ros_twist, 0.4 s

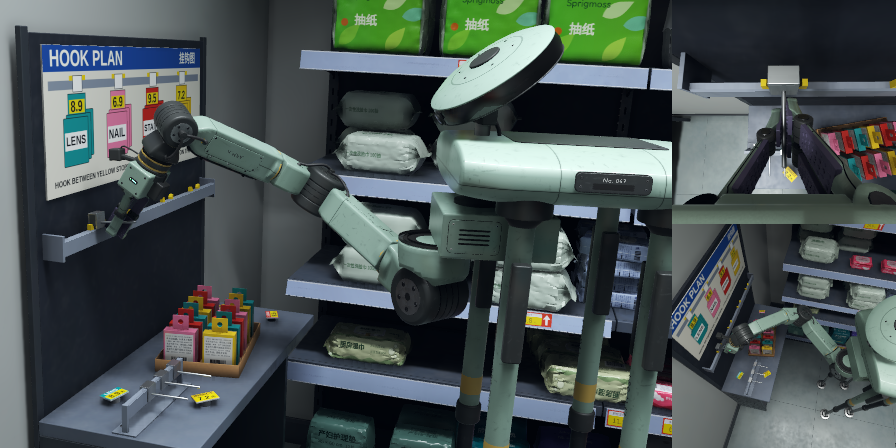R 841 -76 356, 51 -10 -86, -23 -97 -2, 3. Base. Camera 394 1345 720, 1 -97 -23, -100 -2 5

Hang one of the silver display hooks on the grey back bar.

twist: {linear: {x: -0.001, y: 0.000, z: -0.062}, angular: {x: -0.01, y: -0.04, z: 0.02}}
gripper: {position: 0.000}
cmd_vel: {linear: {x: 0.000, y: 0.000}, angular: {z: 0.000}}
